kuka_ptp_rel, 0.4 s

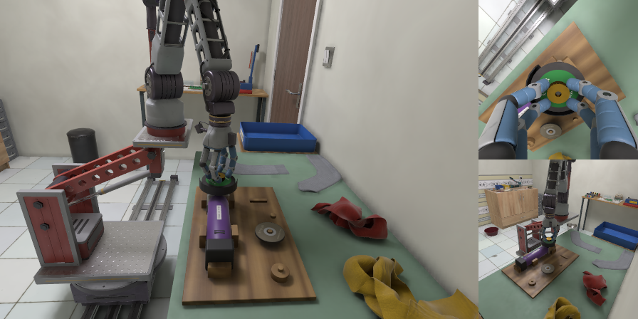R joints 63 27 121 0 31 -112, 490 -416 118, 1 -2 -100, 65 76 -1, 26, tips 18 -21 146, 18 21 146, -18 21 147, -18 -21 146. Torso joints 428. Camera 464 -1089 469, 11 91 -41, 99 -9 6

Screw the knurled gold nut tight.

PTP_REL {A1 0.05, A2 0.06, A3 -0.10, A4 0.19, A5 0.17, A6 -48.09}
SET_thumb({thumb_x 0.0, thumb_y 1.5, thumb_z 0.1})
SET_middle({middle_x 0.0, middle_y -2.0, middle_z 0.0})
